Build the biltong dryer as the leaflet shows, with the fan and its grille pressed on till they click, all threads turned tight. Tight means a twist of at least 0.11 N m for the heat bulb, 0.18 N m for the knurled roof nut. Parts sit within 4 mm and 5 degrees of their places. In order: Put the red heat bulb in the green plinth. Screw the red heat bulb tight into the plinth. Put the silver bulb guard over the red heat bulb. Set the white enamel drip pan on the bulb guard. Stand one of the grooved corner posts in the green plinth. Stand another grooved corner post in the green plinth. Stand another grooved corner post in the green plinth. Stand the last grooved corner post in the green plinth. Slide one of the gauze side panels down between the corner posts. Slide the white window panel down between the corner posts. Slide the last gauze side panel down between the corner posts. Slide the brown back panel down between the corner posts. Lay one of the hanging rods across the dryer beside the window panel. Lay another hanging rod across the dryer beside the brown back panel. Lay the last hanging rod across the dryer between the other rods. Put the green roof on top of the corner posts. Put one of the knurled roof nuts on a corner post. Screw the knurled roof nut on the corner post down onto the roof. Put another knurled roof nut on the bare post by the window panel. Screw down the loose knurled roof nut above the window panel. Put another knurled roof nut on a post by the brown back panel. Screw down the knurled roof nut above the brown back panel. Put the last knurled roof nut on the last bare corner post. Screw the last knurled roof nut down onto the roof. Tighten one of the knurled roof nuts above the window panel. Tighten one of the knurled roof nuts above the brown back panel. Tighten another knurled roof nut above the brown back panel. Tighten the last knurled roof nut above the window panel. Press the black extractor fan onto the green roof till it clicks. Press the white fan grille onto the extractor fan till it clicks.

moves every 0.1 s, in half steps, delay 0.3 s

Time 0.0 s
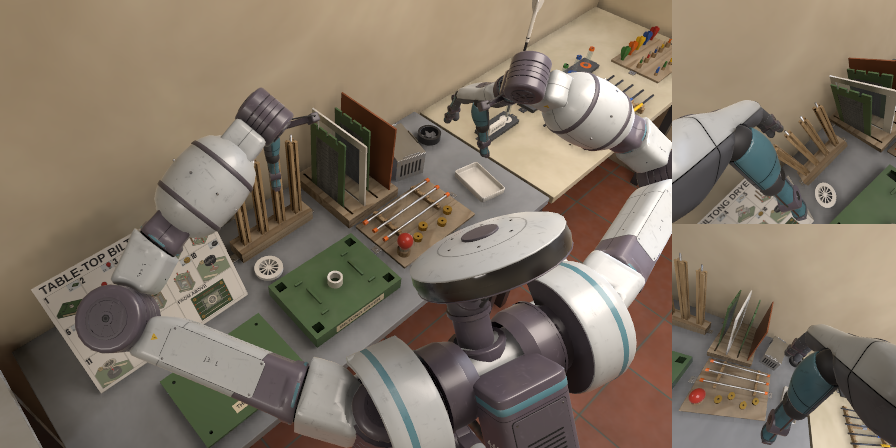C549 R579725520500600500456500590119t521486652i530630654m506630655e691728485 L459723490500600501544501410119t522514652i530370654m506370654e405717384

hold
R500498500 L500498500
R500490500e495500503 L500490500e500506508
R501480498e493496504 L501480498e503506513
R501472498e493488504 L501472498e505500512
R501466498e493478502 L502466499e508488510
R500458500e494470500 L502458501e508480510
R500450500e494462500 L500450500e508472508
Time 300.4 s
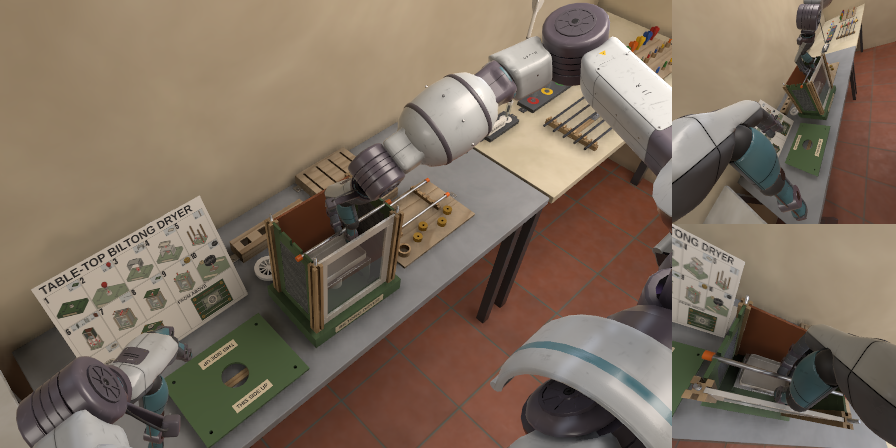C549 R504746459506598483456518588018t521539653i530576654m506577654e612649491 L437703343500600500493500400119t522514652i530370654m506370654e488636221

R497498503504478499500
R497492503504480501500
R499484502502484501500
R499480502502488501500
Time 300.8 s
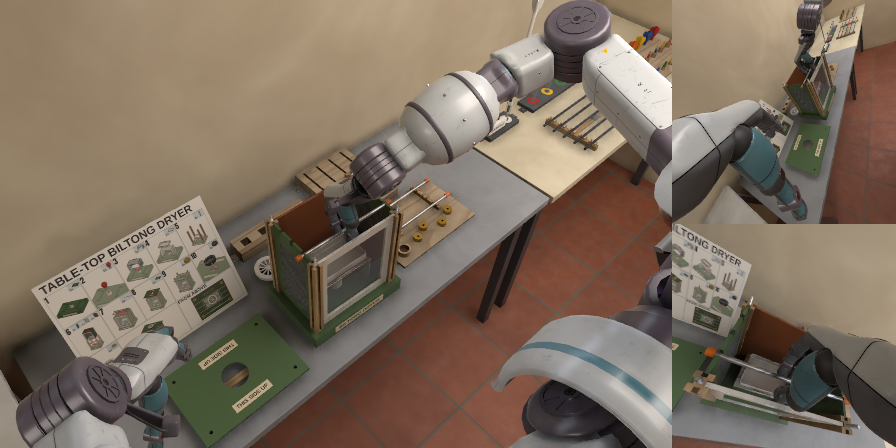C549 R504746460507599485449516584018t521538653i530576654m506577654e612647491 L437703343500600500493500400119t522514652i530370654m506370654e488636221

R498468501502492501500t500501500
R498456501502494501500e508470500
R499450502e509466498
R500456500t500501500e507472498
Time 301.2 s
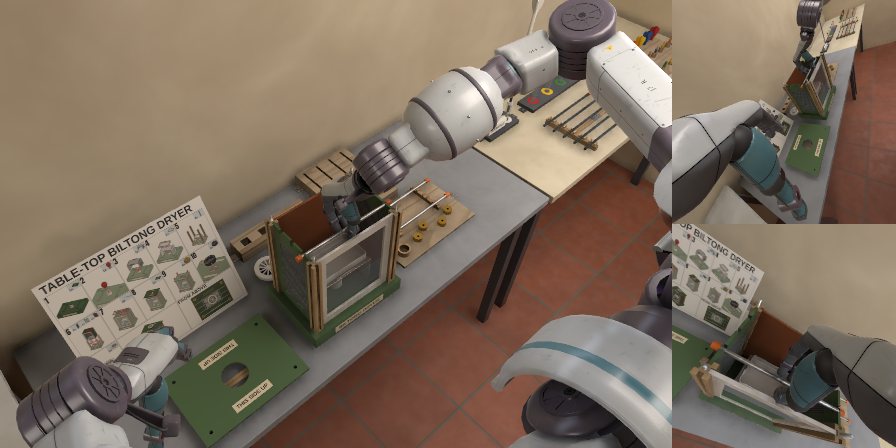C549 R503743460509599489439514578019t521538653i530576654m506577654e614645491 L437703343500600500493500400119t522514652i530370654m506370654e488636221

R500470500
hold
R500498500
hold
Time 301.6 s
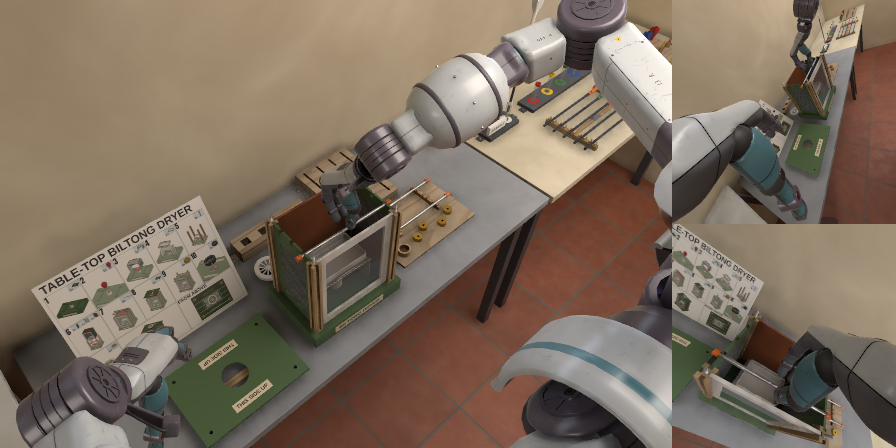C549 R503734461509599490437513577018t521539653i530576654m506577654e616640491 L437703343500600500493500400119t522514652i530370654m506370654e488636221

hold
R500484500
R503468505
R512458516501500502500
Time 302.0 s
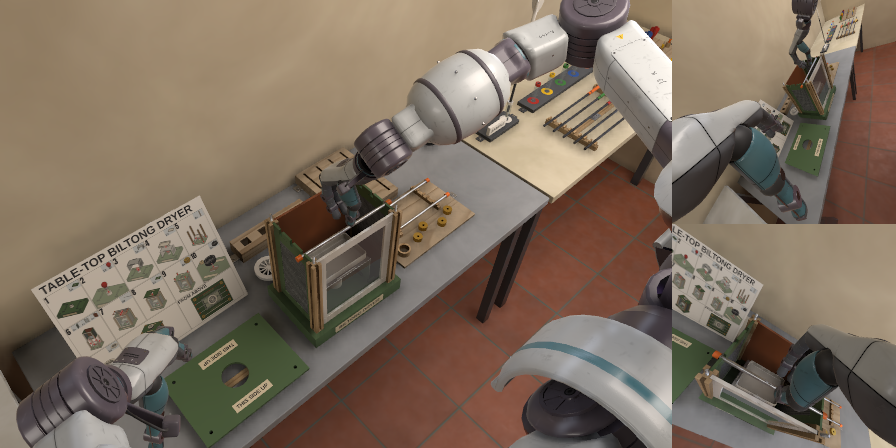C549 R503733461509599490437513577017t521539653i530576654m506577654e616639491 L437703343500600500493500400119t522514652i530370654m506370654e488636221

R525464529503500503500
R543486550507500506500e561490512
R556508570509498506500e578502516
R572528589510498509500e599518517
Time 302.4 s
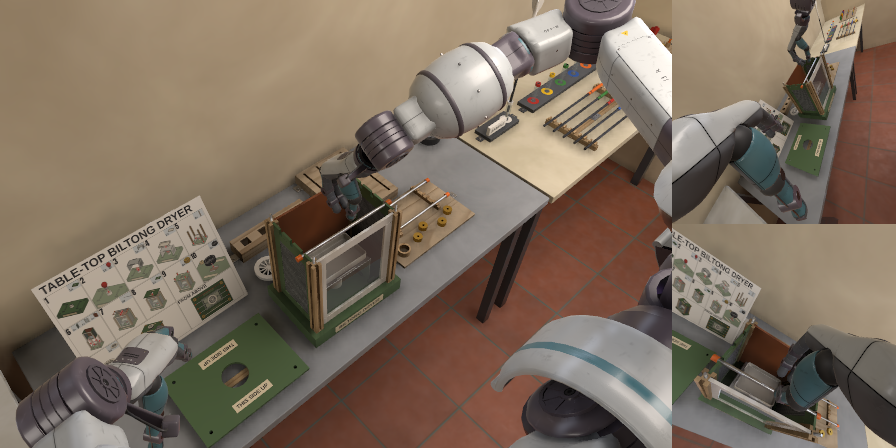C549 R504727462508599490437513577017t521539653i530576654m506577654e619637491 L437703343500600500493500400119t522514652i530370654m506370654e488636221

R580534599512498511500e613528517
R585536603513500512500e619530510
R587540603515500512500e618536506
R585538603515498512500e618536500
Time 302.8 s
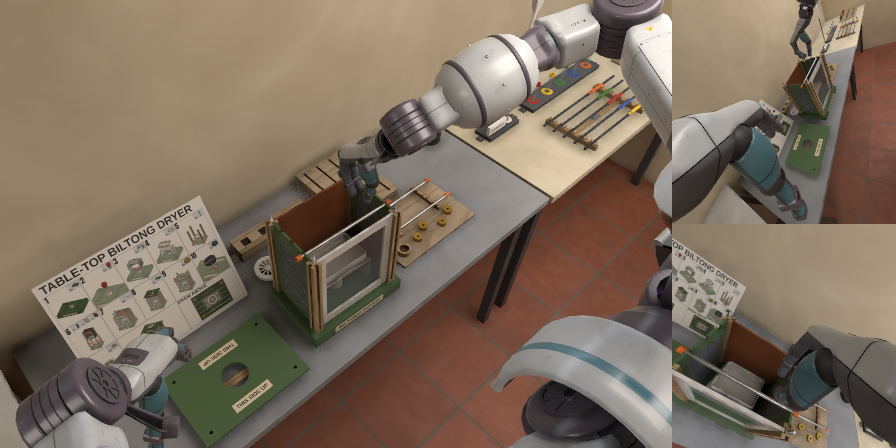C549 R514728475504600496436506577017t521539653i530576654m506577654e634637495 L437703343500600500493500400119t522514652i530370654m506370654e488636221

R585542603513498512500e613538494
R583546602513498512500e606540488
R580554599513500512500e597544484
R576574590513500512500e578552485
